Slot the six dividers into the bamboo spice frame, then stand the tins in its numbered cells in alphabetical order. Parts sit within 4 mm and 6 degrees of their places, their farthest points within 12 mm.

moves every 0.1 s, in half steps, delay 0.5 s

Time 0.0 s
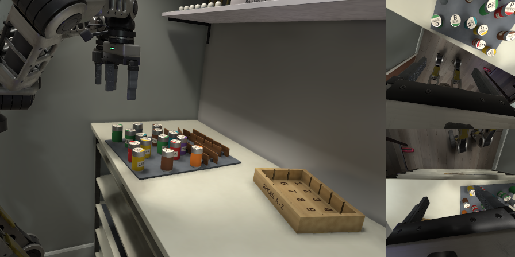C516 R450536446500600501435499576110e438489375 L419545522500600500565500424110e357500557

hold
B500500498
B500500492
B500500485
B500500477
B500500469
L501500498 B500500462
R501500498 B500500455
B500500449
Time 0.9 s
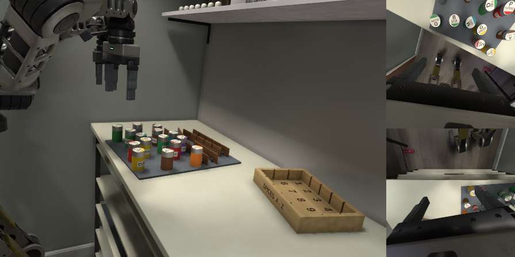C516 R450536443500600501437499578110e437489373 L421545521500600500564500423110e359500557

R499500497 B500500443
B500500438
B500500433
L501500498 B500500429
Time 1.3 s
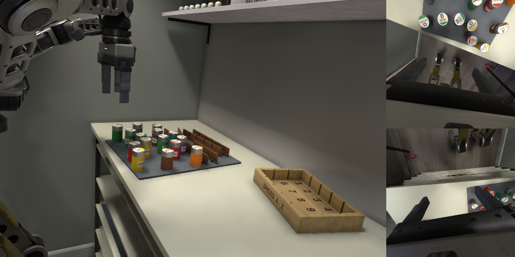C516 R449536432500600501446499584110e427489363 L428545512500600500555500416110e372500555

B500500425
B500500422
B500500420
B500500419
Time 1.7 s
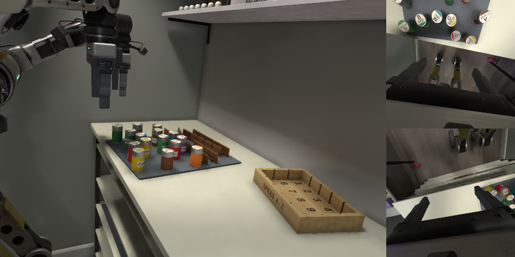C516 R443536413500600501463499593110e410489350 L439545496500600500538500407110e391500549

B500500418
B500500418
B500500419
B500500420
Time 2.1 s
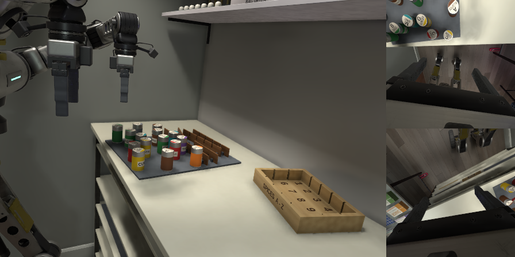C516 R432536392500600501486499599110e384489338 L447545473500600500515500401110e413500536

B500500422
B500500426
B500500430
B500500434
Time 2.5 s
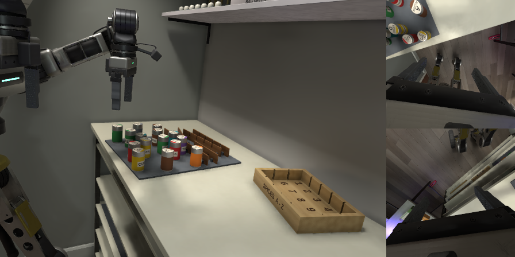C516 R415536373500600501511499599110e355489333 L450545448500600500490500401110e433500517

B500500438
B500500444
B500500450
B500500456
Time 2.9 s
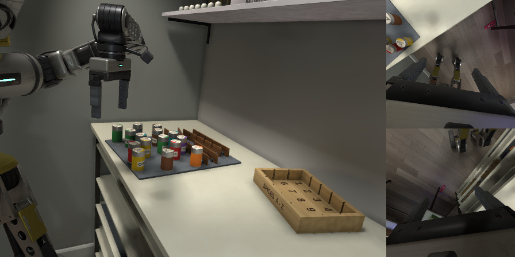C516 R396536360501600501533499594110e329489335 L447545425500600500467500406110e446500496

R502500501 L501500503 B500500463
B500500470
B500500478
B500500486
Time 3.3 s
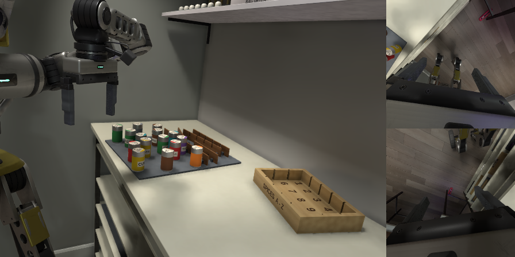C516 R379536353501600500549499587110e309489340 L441545408500600500451500413110e453500478

R502500501 L502500501 B500500493
B504500498
B514500500
B527500500
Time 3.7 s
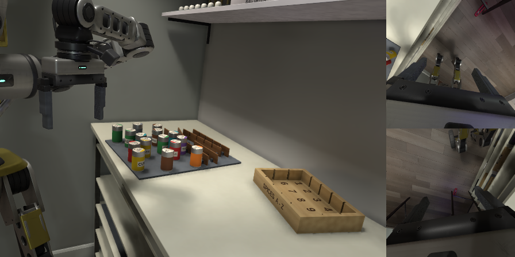C516 R370536351501600500558499582110e299489344 L437545400500600500443500418110e455500469

B539500500
B549500500
B556500500
B561500500
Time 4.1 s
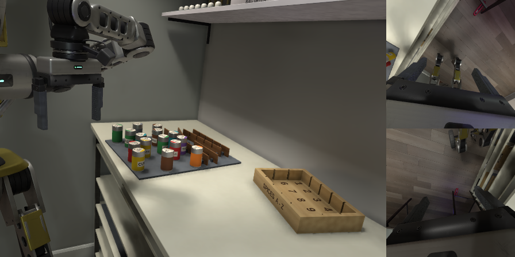C516 R371536350501600500559499581110e299488344 L438544398500600500442500419110e457500466

B563500500
B562500499
B558500499
B552500500
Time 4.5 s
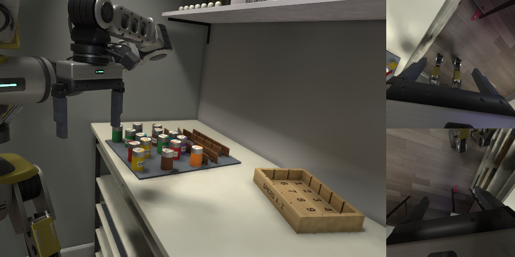C516 R385536340501600500559499581110e311488336 L452545388500600500442500419110e469500458

B544500500
B534500500
B523500500
B510500500
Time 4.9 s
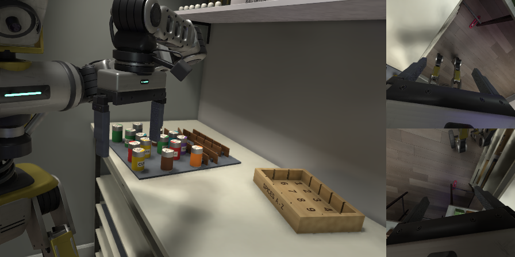C516 R410536321500600500559499581110e338488316 L477545369500600500442500419110e496501438

B501500502
B499500506
B500500511
B500500515
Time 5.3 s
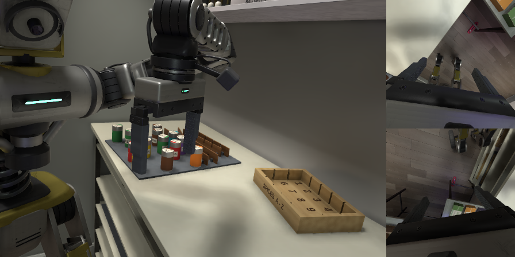C516 R423536312500600500559499581110e351488307 L490545360500600500442500419110e509501429

B500500520
B501500525
B501500530
R503500499 B500500534
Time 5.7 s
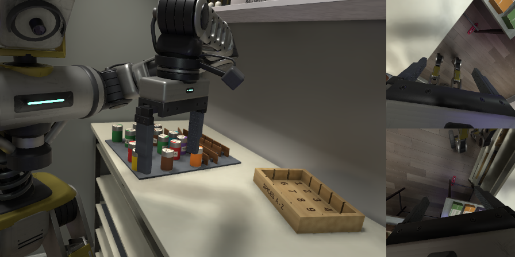C516 R424536313501600500558499582110e352488306 L490544361500600500443500418110e509501430

B500500539
L499500502 B500500543
B500500547
B500500551
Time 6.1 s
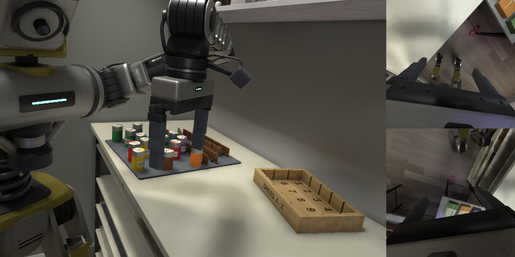C516 R432536314500600500551499586110e361488302 L495545368500600500450500414110e507501438

B500500555
B500500558
B500500562
B500500565
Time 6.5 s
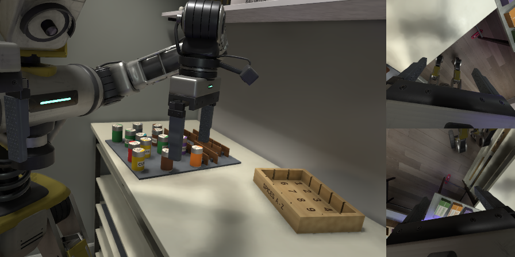C516 R445536319500600500539499592110e376488298 L499545381500600500461500408110e503501452

R502500501 L499500502 B500500568
B500500571
B500500574
B500500576
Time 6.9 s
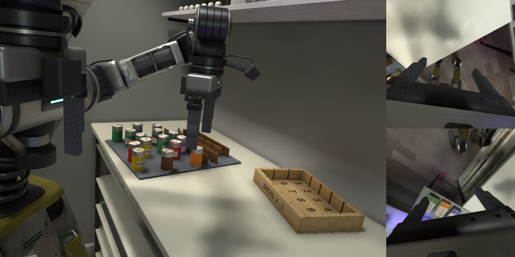C516 R460536328500600500522499597110e396488295 L503545398500600500478500402110e494501469

B500500578
B500500580
B500500582
B500500583
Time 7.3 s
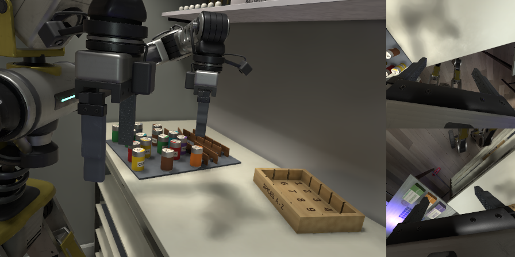C516 R477536342500600500501500600110e422488296 L503545420500600500500500400110e479501488

B500500584
B500500585
B500500585
B500500585
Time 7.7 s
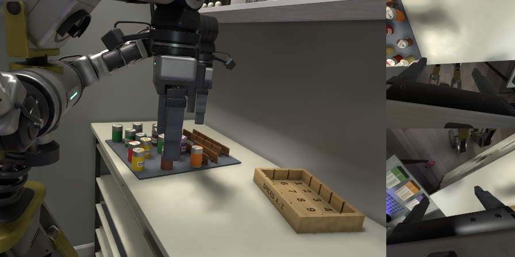C516 R492536362500600501476499597110e449488304 L498545445500600500524500403110e458501504

B500500586
B500500586
B500500585
B500500583
